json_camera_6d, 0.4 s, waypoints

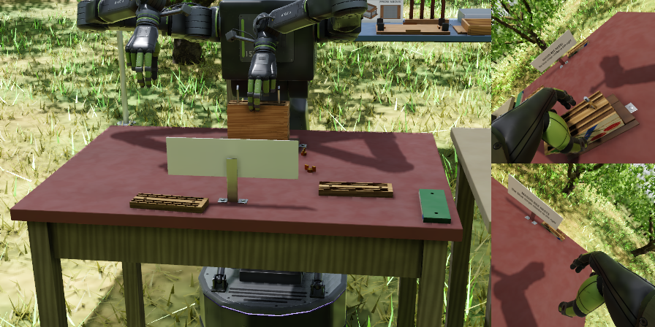R -253 -225 1892, 2 95 32, -16 32 -93, 69, tips 15 5 124, 24 88 126, 6 89 126, -10 41 66, -22 39 59. L 31 -171 2004, 0 94 35, 15 -34 93, 69, tips 15 -5 124, 24 -89 125, 6 -89 125, -10 -40 63, -21 -39 58. Base. Camera 616, -2 -95 -32
{"right": {"position": [-0.253, -0.225, 1.892], "rotation": [0.987, 0.033, -0.157, -0.159, 0.319, -0.934], "gripper": 0.069, "thumb": [0.015, 0.005, 0.124], "index": [0.024, 0.088, 0.126], "middle": [0.006, 0.089, 0.126], "ring": [-0.010, 0.041, 0.066], "little": [-0.022, 0.039, 0.059]}, "left": {"position": [0.031, -0.171, 2.004], "rotation": [-0.989, -0.053, 0.137, 0.147, -0.344, 0.927], "gripper": 0.069, "thumb": [0.015, -0.005, 0.124], "index": [0.024, -0.089, 0.125], "middle": [0.006, -0.089, 0.125], "ring": [-0.010, -0.040, 0.063], "little": [-0.021, -0.039, 0.058]}, "base": [0.000, 0.000, 0.000]}

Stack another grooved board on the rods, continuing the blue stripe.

{"right": {"position": [-0.253, -0.225, 1.892], "rotation": [0.987, 0.033, -0.157, -0.159, 0.319, -0.934], "gripper": 0.069, "thumb": [0.015, 0.004, 0.124], "index": [0.024, 0.088, 0.126], "middle": [0.006, 0.089, 0.126], "ring": [-0.010, 0.041, 0.065], "little": [-0.021, 0.039, 0.059]}, "left": {"position": [0.037, -0.242, 1.973], "rotation": [-0.987, -0.057, 0.149, 0.160, -0.343, 0.926], "gripper": 0.069, "thumb": [0.015, -0.005, 0.124], "index": [0.024, -0.089, 0.125], "middle": [0.006, -0.090, 0.125], "ring": [-0.010, -0.040, 0.066], "little": [-0.021, -0.039, 0.059]}, "base": [0.000, 0.000, 0.000]}
